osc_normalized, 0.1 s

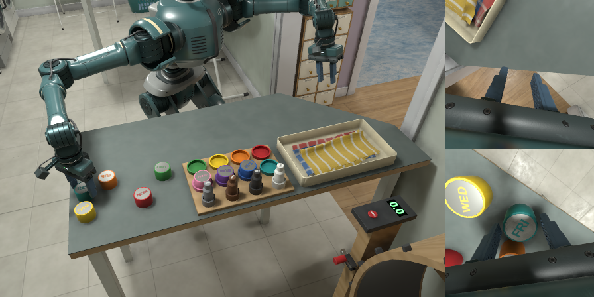R 216 -667 34, -1 0 -100, -97 -23 1, 64. L 544 159 144, 24 -1 -97, -97 5 -25, 39. Base. Camera 1006 -916 822, -50 55 -67, 75 66 -2

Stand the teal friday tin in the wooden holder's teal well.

[0.000, 0.000, 0.000, 0.000, 0.000, 0.000, -0.05, 0.000, 0.000, 0.000, 0.000, 0.000, 0.000, 0.29, 0.000, 0.000, 0.000]
